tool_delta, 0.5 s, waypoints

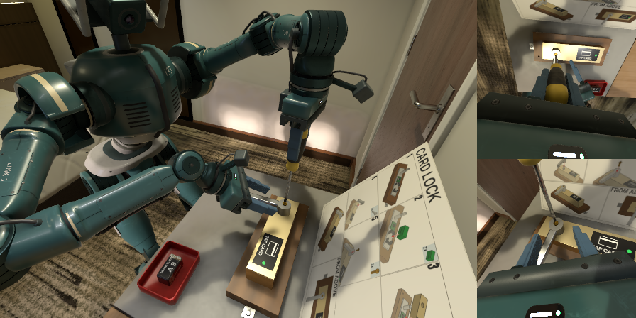R 71 407 392, 83 55 12, 14 1 -99, 58. L 120 269 397, -1 100 -1, -54 -1 -84, 29. Base. Camera 524, 1 59 80, 100 -1 0

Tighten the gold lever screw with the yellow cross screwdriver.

R500500501 L499498500500500392471 B500500500
